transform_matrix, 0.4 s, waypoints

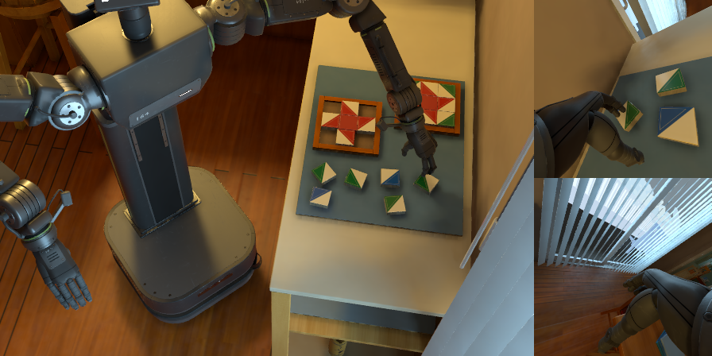R 422 -380 386, 0 0 -100, 100 0 0, 81, tips 13 -10 103, 18 89 104, 3 90 105, -11 90 102, -24 88 86. L 477 526 60, -1 -1 -100, -100 -7 1, 66, tips 13 0 105, 20 -78 105, 5 -79 105, -9 -34 55, -18 -33 50. Base. Camera 1101 -382 1677, -43 29 -85, 58 82 -1
right matrix: 0.000 1.000 -0.001 0.422 1.000 0.000 0.000 -0.380 0.000 -0.001 -1.000 0.386; gripper: 0.081; thumb: 0.013 -0.010 0.103; index: 0.018 0.089 0.104; middle: 0.003 0.090 0.105; ring: -0.011 0.090 0.102; little: -0.024 0.088 0.086
left matrix: 0.073 -0.997 -0.014 0.477 -0.997 -0.072 -0.011 0.526 0.010 0.015 -1.000 0.060; gripper: 0.066; thumb: 0.013 0.000 0.105; index: 0.020 -0.078 0.105; middle: 0.005 -0.079 0.105; ring: -0.009 -0.034 0.055; little: -0.018 -0.033 0.050
base: 0.000 0.000 0.000

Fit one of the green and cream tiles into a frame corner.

right matrix: 0.000 1.000 -0.001 0.422 1.000 0.000 0.001 -0.380 0.001 -0.001 -1.000 0.386
left matrix: 0.278 -0.961 -0.002 0.526 -0.961 -0.278 -0.007 0.530 0.006 0.004 -1.000 0.049; index: 0.020 -0.079 0.105; little: -0.018 -0.033 0.049
base: 0.000 0.000 0.001
